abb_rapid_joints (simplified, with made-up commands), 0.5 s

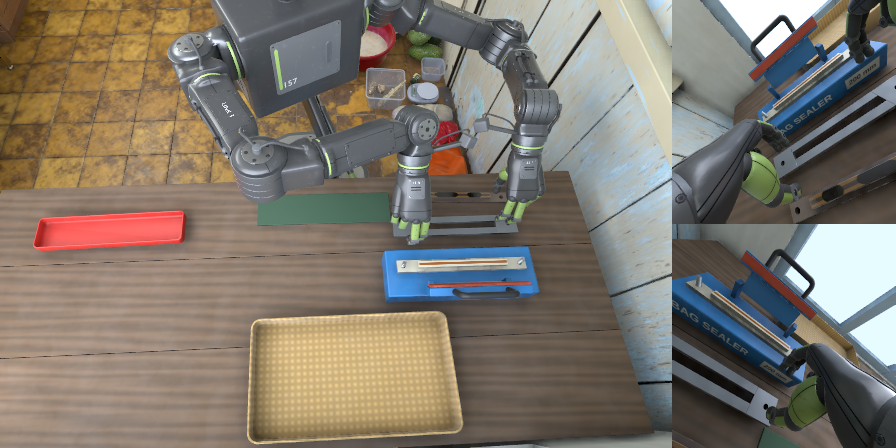R joints 98 2 -94 90 -119 101 -69, 500 45 85, 3 -1 -100, 89 -45 3, 55, tips 15 12 125, 23 82 126, 6 81 125, -10 41 65, -21 39 59. L joints 63 53 -49 99 69 -73 11, 550 252 73, 2 -1 -100, -90 44 -2, 56, tips 14 -11 124, 24 -82 126, 6 -82 126, -10 -40 65, -22 -40 59. Torso joints 233. Base. Camera 723 -276 869, -35 20 -92, 48 88 1
T_ROB_R: MoveAbsJ [97.7,2.4,-93.8,89.6,-118.5,101.3,-69.3], v10, fine, tool0;
T_ROB_R: g_MoveTo 54.9;
T_ROB_R: Set_thumb [15.1,11.8,124.5];
T_ROB_R: Set_index [23.3,82.0,125.8];
T_ROB_R: Set_middle [6.5,81.4,125.2];
T_ROB_R: Set_ring [-9.7,40.8,65.1];
T_ROB_R: Set_little [-21.2,38.7,58.8];
T_ROB_L: MoveAbsJ [62.6,53.1,-48.6,98.7,68.9,-72.7,10.8], v10, fine, tool0;
T_ROB_L: g_MoveTo 55.7;
T_ROB_L: Set_thumb [14.5,-11.3,124.4];
T_ROB_L: Set_index [24.0,-81.8,125.8];
T_ROB_L: Set_middle [6.2,-82.2,125.7];
T_ROB_L: Set_ring [-9.9,-39.5,65.2];
T_ROB_L: Set_little [-21.9,-39.5,58.6];
Set_torso [233.3];
Set_base [0.0,0.0,0.0];

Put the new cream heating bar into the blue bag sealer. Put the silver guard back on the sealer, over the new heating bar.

T_ROB_R: MoveAbsJ [98.0,2.8,-96.3,94.9,-115.6,100.7,-63.5], v80, fine, tool0;
T_ROB_R: g_MoveTo 55.1;
T_ROB_R: Set_thumb [14.7,11.5,124.1];
T_ROB_R: Set_index [23.3,82.2,125.8];
T_ROB_R: Set_middle [6.5,81.5,125.3];
T_ROB_R: Set_ring [-9.7,39.8,66.1];
T_ROB_R: Set_little [-21.0,38.7,58.9];
T_ROB_L: MoveAbsJ [64.7,49.7,-49.0,87.6,70.3,-72.2,2.7], v100, fine, tool0;
T_ROB_L: g_MoveTo 55.4;
T_ROB_L: Set_thumb [14.5,-11.4,124.4];
T_ROB_L: Set_index [24.0,-81.3,125.8];
T_ROB_L: Set_ring [-9.9,-40.4,65.2];
T_ROB_L: Set_little [-21.8,-39.6,59.0];
Set_base [-0.1,0.1,0.0];
